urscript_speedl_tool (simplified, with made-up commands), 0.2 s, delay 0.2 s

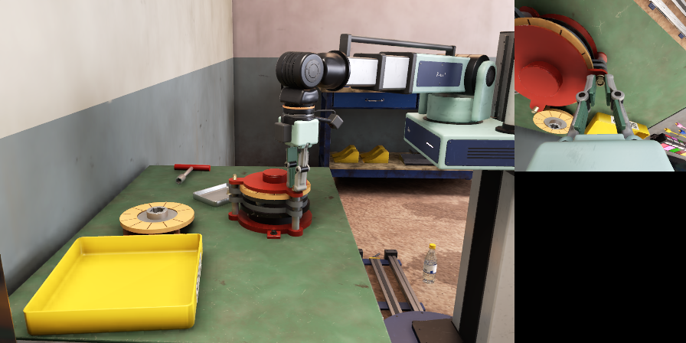R 81 284 883, 0 100 0, 51 0 -86, 14. Base. Camera 401, 0 28 96, 100 0 0

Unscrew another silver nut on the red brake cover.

speedl(in_tool([0.000, 0.000, 0.000, 0.00, 0.00, 0.00]), a=5)
rq_move(191)
set_base([0.000, 0.000, 0.00])
